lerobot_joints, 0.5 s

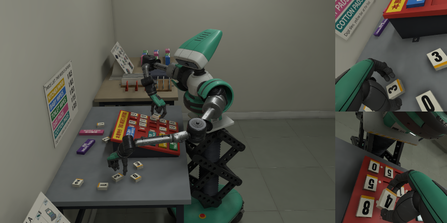R joints 115 58 -102 135 118 -72 -70, 293 -105 120, 23 -8 -97, -75 62 -23, 41, tips 15 18 124, 24 74 125, 7 74 126, -10 43 56, -22 42 51. L joints 80 46 -65 55 106 -73 -64, 626 308 51, -1 0 -100, -42 91 0, 47, tips 15 -16 124, 24 -77 125, 6 -78 125, -10 -40 66, -21 -39 59. Torso joints 217. Base. Camera 866 1667 967, -31 -86 -41, -94 35 -2
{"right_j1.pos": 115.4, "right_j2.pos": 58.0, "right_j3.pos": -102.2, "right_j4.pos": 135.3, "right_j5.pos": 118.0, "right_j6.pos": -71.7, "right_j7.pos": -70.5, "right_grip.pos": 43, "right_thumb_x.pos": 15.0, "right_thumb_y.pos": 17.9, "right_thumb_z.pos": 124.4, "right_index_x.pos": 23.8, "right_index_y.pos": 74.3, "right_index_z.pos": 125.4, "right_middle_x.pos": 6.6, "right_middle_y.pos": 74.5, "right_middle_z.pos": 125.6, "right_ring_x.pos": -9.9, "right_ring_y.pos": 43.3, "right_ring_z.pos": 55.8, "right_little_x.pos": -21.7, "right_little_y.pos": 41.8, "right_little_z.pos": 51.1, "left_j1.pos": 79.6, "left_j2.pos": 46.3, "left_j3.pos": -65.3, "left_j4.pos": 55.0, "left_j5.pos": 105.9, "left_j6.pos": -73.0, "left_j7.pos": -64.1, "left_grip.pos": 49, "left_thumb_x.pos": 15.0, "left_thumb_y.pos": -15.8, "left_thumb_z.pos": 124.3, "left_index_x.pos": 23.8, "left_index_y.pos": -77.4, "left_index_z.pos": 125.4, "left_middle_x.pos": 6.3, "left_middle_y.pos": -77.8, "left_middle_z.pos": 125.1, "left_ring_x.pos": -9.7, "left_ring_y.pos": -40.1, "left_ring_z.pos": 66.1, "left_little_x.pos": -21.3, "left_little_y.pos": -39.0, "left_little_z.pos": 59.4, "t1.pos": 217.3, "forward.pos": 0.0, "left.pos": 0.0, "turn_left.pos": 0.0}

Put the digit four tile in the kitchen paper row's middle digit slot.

{"right_j1.pos": 112.0, "right_j2.pos": 43.8, "right_j3.pos": -104.2, "right_j4.pos": 134.3, "right_j5.pos": 115.0, "right_j6.pos": -72.9, "right_j7.pos": -76.2, "right_grip.pos": 28, "right_thumb_x.pos": 16.0, "right_thumb_y.pos": 30.5, "right_thumb_z.pos": 122.4, "right_index_x.pos": 23.1, "right_index_y.pos": 67.9, "right_index_z.pos": 124.3, "right_middle_x.pos": 6.0, "right_middle_y.pos": 67.9, "right_middle_z.pos": 123.8, "right_ring_x.pos": -10.3, "right_ring_y.pos": 42.8, "right_ring_z.pos": 55.7, "right_little_x.pos": -21.1, "right_little_y.pos": 41.0, "right_little_z.pos": 51.7, "left_j1.pos": 79.4, "left_j2.pos": 46.1, "left_j3.pos": -65.4, "left_j4.pos": 54.8, "left_j5.pos": 105.9, "left_j6.pos": -72.9, "left_j7.pos": -64.2, "left_grip.pos": 48, "left_thumb_x.pos": 15.2, "left_thumb_y.pos": -15.6, "left_thumb_z.pos": 124.3, "left_index_x.pos": 23.8, "left_index_y.pos": -77.3, "left_index_z.pos": 125.4, "left_middle_x.pos": 6.3, "left_middle_y.pos": -78.5, "left_middle_z.pos": 124.8, "left_ring_x.pos": -9.8, "left_ring_y.pos": -40.2, "left_ring_z.pos": 66.0, "left_little_x.pos": -20.8, "left_little_y.pos": -39.3, "left_little_z.pos": 59.3, "t1.pos": 218.4, "forward.pos": 0.0, "left.pos": 0.1, "turn_left.pos": 0.0}
